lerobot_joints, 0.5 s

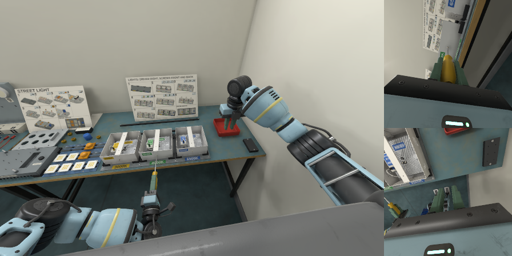R joints 75 30 -49 75 61 -109 33, 558 -259 218, 0 1 -100, 0 -100 -1, 20. L joints 61 25 -123 97 -46 -99 -147, 425 125 45, 100 -1 0, 0 2 -100, 25. Torso joints 506. Base. Head -8 42. Camera 112 -12 638, 74 -10 -67, -14 -99 0
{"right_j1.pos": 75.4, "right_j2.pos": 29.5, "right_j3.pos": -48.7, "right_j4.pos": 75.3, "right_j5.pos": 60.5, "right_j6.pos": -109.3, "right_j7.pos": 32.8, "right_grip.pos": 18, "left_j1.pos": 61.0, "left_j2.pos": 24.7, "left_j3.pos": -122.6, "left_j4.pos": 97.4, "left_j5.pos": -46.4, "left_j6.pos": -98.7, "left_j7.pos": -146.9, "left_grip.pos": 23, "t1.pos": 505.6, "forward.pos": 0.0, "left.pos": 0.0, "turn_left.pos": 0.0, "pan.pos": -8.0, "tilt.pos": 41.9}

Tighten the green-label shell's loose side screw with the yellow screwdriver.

{"right_j1.pos": 75.5, "right_j2.pos": 29.5, "right_j3.pos": -48.6, "right_j4.pos": 75.3, "right_j5.pos": 60.5, "right_j6.pos": -109.4, "right_j7.pos": 32.8, "right_grip.pos": 18, "left_j1.pos": 51.9, "left_j2.pos": 28.1, "left_j3.pos": -112.2, "left_j4.pos": 98.8, "left_j5.pos": -55.3, "left_j6.pos": -94.7, "left_j7.pos": -114.6, "left_grip.pos": 0, "t1.pos": 505.1, "forward.pos": 0.2, "left.pos": 0.0, "turn_left.pos": 0.0, "pan.pos": -8.1, "tilt.pos": 41.8}
